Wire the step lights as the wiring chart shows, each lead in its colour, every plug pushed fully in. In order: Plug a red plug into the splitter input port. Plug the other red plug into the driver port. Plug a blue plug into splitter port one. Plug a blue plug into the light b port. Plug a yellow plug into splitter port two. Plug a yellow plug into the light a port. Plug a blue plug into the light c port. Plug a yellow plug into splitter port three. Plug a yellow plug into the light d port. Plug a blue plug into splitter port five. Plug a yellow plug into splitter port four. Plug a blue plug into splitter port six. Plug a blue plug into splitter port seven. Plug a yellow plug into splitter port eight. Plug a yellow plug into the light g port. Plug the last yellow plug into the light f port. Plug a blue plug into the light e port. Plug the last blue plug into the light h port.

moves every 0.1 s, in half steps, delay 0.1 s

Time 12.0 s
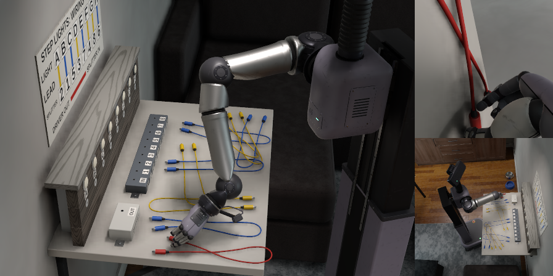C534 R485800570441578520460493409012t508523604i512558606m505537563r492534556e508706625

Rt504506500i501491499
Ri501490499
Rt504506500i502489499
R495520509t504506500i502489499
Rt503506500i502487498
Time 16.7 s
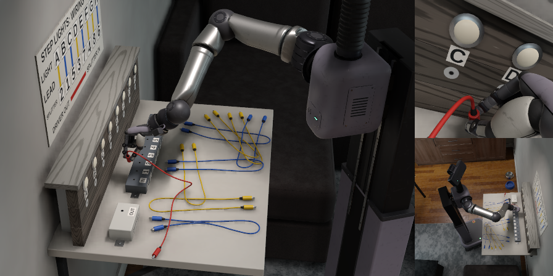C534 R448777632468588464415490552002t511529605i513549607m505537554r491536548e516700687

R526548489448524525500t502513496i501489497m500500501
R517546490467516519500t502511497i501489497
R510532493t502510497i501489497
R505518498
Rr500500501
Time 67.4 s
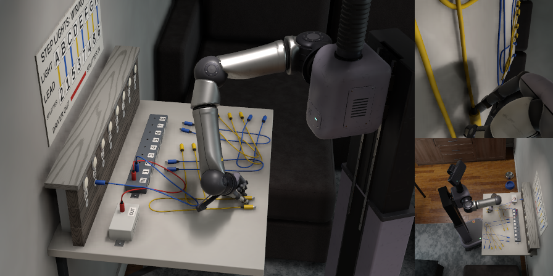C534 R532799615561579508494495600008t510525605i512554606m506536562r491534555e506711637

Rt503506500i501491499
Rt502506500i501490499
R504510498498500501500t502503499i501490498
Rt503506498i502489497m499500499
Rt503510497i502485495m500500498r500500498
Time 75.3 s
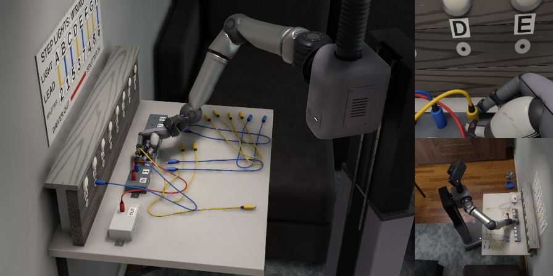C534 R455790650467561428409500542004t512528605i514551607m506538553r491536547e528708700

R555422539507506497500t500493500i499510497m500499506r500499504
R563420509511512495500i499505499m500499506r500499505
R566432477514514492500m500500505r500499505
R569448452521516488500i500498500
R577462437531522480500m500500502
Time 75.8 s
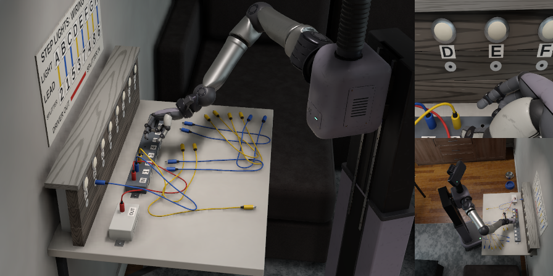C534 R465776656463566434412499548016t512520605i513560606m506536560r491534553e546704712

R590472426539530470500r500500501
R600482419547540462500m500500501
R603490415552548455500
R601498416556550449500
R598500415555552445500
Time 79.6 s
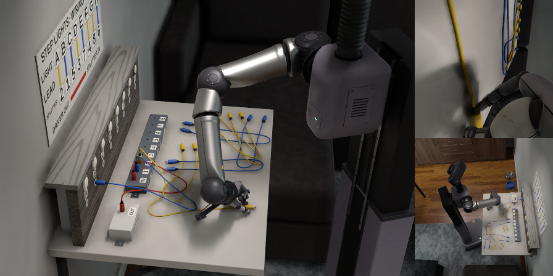C534 R532799604561579505497495600012t509523604i512557606m506536562r491534555e508717634

Rt503505500i501493499
Rt503505500i501492499
hold
Rt503505500i501492499
Rt502505500i501491499
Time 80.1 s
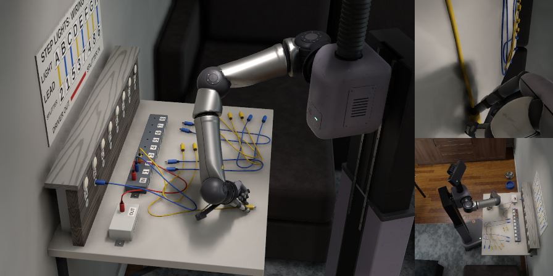C534 R532799605561579506497495600006t510527604i512555606m506536562r491534555e508717634

Rt502505500
Rt502506500i501490499
Rt502501500
R504510498t503505498i502489497
Rt503509497i503485495m500500498r500500498
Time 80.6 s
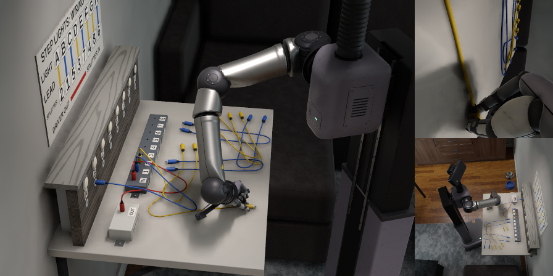C534 R532799605561579506497495600002t511531605i512553607m506536562r491534555e508717634

Rt503513495i503482493m500500497
Rt502512496r500500498
Ri503482494m500500497r500500498
Rr500500498
Rm500500497r500500498
hold
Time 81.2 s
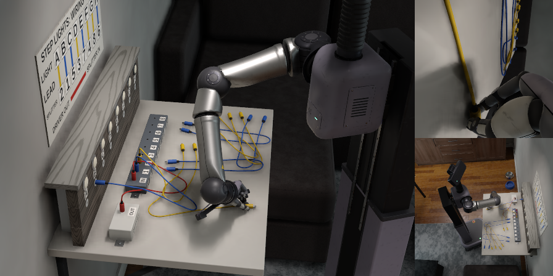C534 R532799605561579506497494600000t511532604i513552607m506537558r491534552e508717634

Rm500500497r500500498
R503498497498498501500
R501478497
R496446495498490501500m500501498r500501498
R489410494498480501500t502509497i502488496
R477388488498466501500t501506498i501491497m500501499
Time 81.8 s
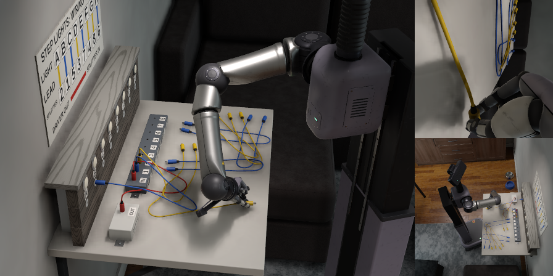C534 R532794605561579508494495600001t511531605i513550606m506537554r491535549e507715634

R464378483500448500500m500500501r500501500
R447386475499432498500t502510497e515374441
R432402471502420499500t502512497i502490497e533364420
R420424467502414499500t502510497i502491497e545374414
R410444465502410499500i501492498e543410435
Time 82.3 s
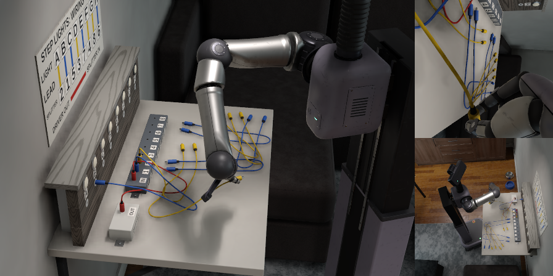C534 R521771601552579531452497588002t511530605i513550606m506538554r491536548e508693627

R406462465500408500500t501510497i501490497
R401476465500408500500t501511497i501489497
R401488463500408500500t502512496i502487496m500500499
R401496463500408500500t502513496i502486496r500500499
R401502465500406500500t503514495i503485495
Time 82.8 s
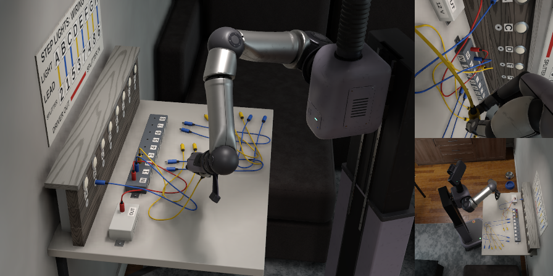C534 R500764594523579557408497540001t511530605i513550606m506538554r491536548e514681618

R404508466500406500500t502513496
R405512468500406500500m500500499
R406514469500406500500
R406516471500406500500
R407518473499404498500
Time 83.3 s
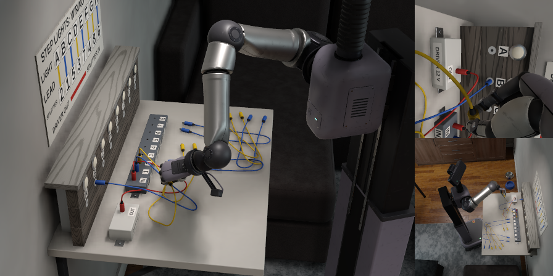C534 R478765587482579559404498473001t510530605i515550607m506538553r491536547e514677620

R408522475499404498500t504514496
R406524476499404498500
R405528478499406498500
R404532481500408500500
R407534487500414500500
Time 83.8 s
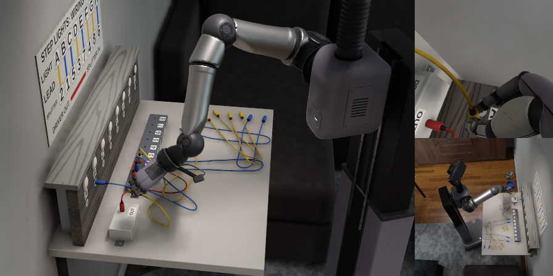C534 R456769581449579535442499418001t511530605i515550607m506538553r491536547e511678630

R414538492500424500500
R424538501502440499500
R439534505502458499500
R459526505499474498500
R480516504
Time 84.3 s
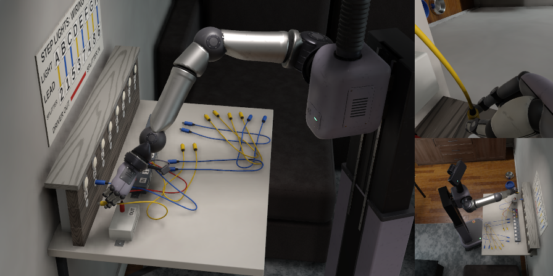C534 R439775578438578509486500401001t511530605i515550607m506538553r491536547e505691640

Rt505514495i501486495
R500504500t505513496i500488496
Rt504509497i499492497
Rt503508498m500500502r500500501
Ri501492498
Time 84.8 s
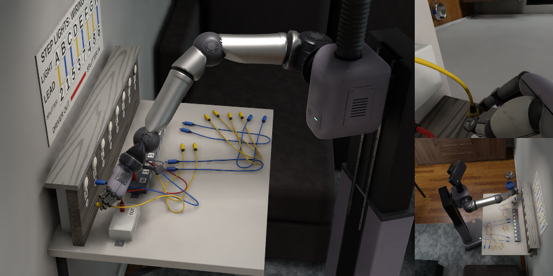C534 R437776578439579506489499401002t513530605i513550606m506538553r491536547e505696642

Rt501509497m499500502r500499502
R498500501t500509497m499500502
R488496503
R480494504
R477494503
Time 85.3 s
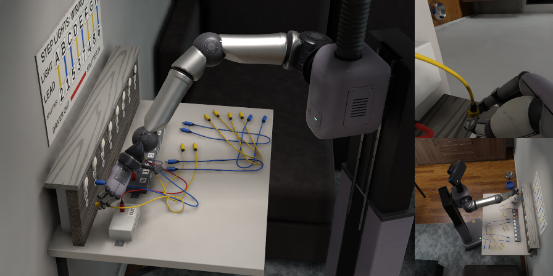C534 R436776579439579506489499401001t513530605i513551607m505537556r491535549e505696642

R481498502
R487500501
R494502501
R498502501501500502500t499508497
Ri501490497
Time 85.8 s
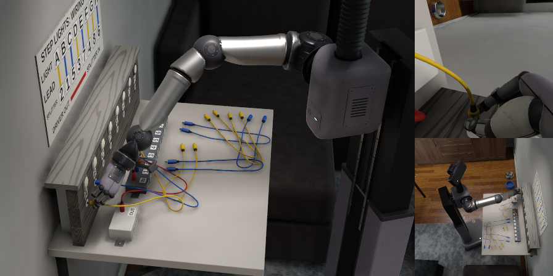C534 R433776579439579506489499401001t513530605i513551607m505537556r491535549e505697640

Rt499508498
Rt500509498i502490497
Rt501511497i502489497m500500499
Rt501513496i502489496r500501499
Rt501515495i502486495m500500498
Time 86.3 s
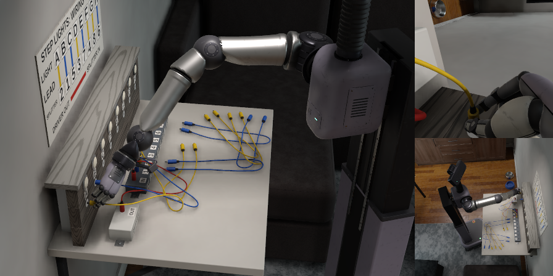C534 R433776579438579506489499401002t512530605i513550607m505538555r491535549e505697640

Rt502523490i503478490
R498502501t504530485i506471485r500500499
R496502500t503527487i504474487
R496502500t503523490i502477490m500500499
R491502500t504525489i505474488r500501499
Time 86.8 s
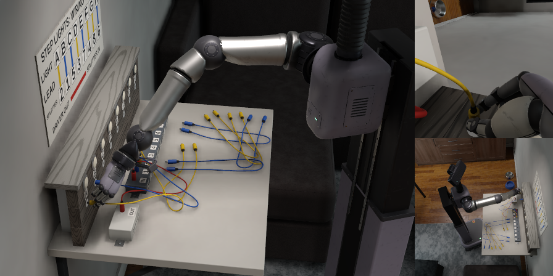C534 R432776580438579506489499401000t511531605i513550606m505537554r491536548e505698641

Rt504528486i505472486
R492502501t504529485i506470485
R492502501
hold
hold
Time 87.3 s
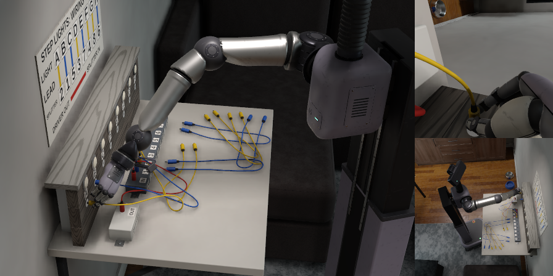C534 R432776580439579506489499401000t512532604i513550606m505538553r491537547e505698640

hold
R493502503
hold
R489502505
R485502506
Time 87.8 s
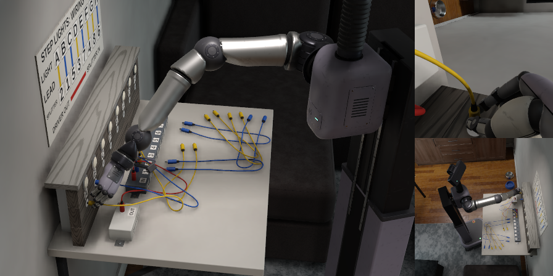C534 R432776580439579506489499401000t512532604i513551607m505538553r491537547e505698640

R483502505
R481502506
Rt502527486i506469483
hold
hold
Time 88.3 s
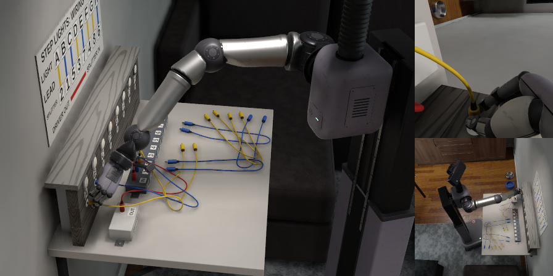C534 R431776580439579506490499401000t513532604i514551607m505538553r491537547e505699640

hold
R484502507
hold
hold
R483504510
